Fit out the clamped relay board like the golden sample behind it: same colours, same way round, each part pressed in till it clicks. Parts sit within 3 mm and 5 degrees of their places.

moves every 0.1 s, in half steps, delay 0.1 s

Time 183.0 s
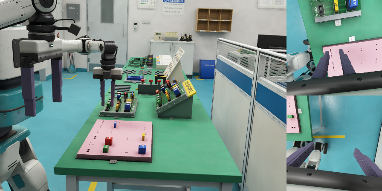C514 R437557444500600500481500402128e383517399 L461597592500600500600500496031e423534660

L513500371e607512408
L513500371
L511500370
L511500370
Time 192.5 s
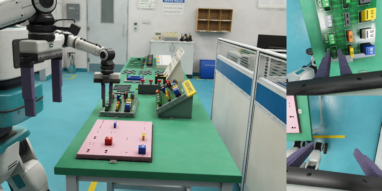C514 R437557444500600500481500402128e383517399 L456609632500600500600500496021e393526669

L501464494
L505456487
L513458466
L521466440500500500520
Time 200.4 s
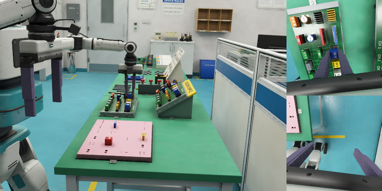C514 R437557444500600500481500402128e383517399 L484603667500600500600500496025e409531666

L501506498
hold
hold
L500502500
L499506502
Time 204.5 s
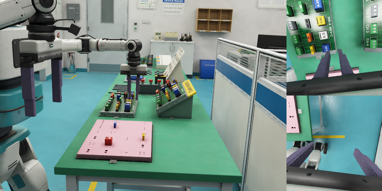C514 R437557444500600500481500402128e383517399 L491597622500600501600500497025e426534659

L518502378
L518500378
L520500379e568508440
L520500379e567502433
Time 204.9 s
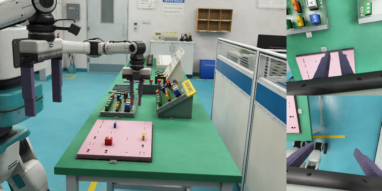C514 R437557444500600500481500402128e384517399 L494597598500600500600500496025e437537650

L517500380
L517500380
L520500379
L520500379
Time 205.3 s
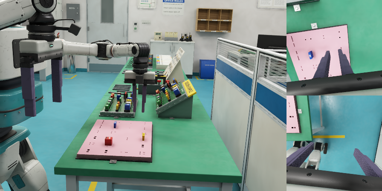C514 R437557444500600500481500402128e384517399 L499597569499600500600501496025e455538629

L519500381
L516504389e532494410
L514510401
L512520428
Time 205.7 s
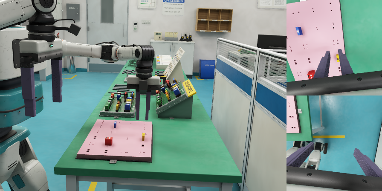C514 R437557444500600500481500402128e384518399 L502598545499600501600501496025e463538608

L507530456
L503532479
L501528494
L500518500
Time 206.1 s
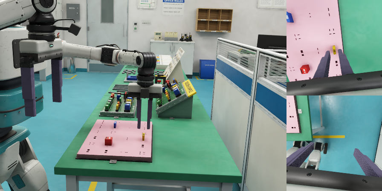C514 R437557444500600500481500402128e384518399 L503604539500600500600500496025e463541602

L500510500
hold
hold
hold
L499514502500500500493
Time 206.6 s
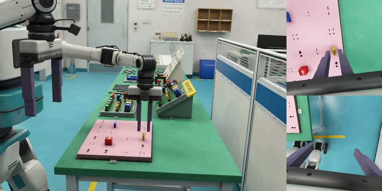C514 R437557444500600500481500402128e384518399 L503606538500600500600500496025e463541602

L499528502
L502534501
L503528499
L498516499
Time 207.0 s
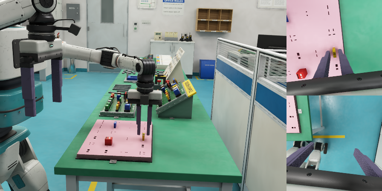C514 R437557444500600500481500402128e384518399 L504611539500600500600500496022e463544602

L498504499
hold
L502500501500500500481
hold
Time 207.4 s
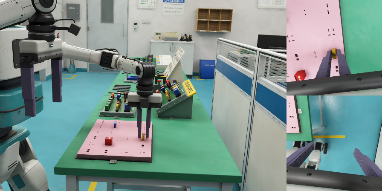C514 R437557444500600500481500402128e384518399 L503613539500600500600500496009e463545602

L500500500
hold
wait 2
L500488500
L500474500
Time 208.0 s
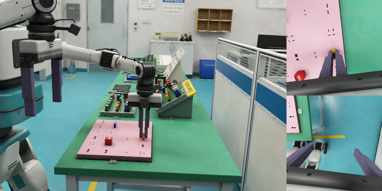C514 R437557444500600500481500402128e384518399 L503613539500600500600500496008e463545602

L500458500
L498448503
L494442518
L490442536
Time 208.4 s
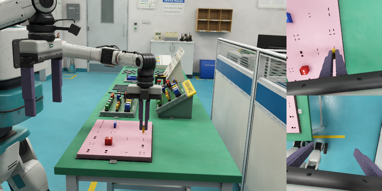C514 R437558444500600500481500402128e384518399 L503601540500600500600500496008e463540604

L482454566e489478563
L476468593e478480589
L469484612
L466494621
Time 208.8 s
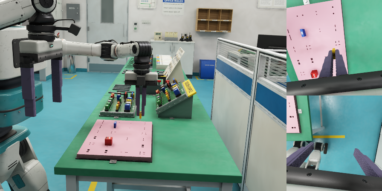C514 R437558444500600500481500402128e383518399 L498594559501600500600499496008e458536622

L464498625
L463502627
L463502627
L463500627
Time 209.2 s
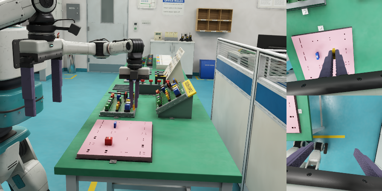C514 R437557444500600500481500402128e384518399 L490593586500600500600500496008e444537645

L463500627
L466500626
L466502626
L466500626
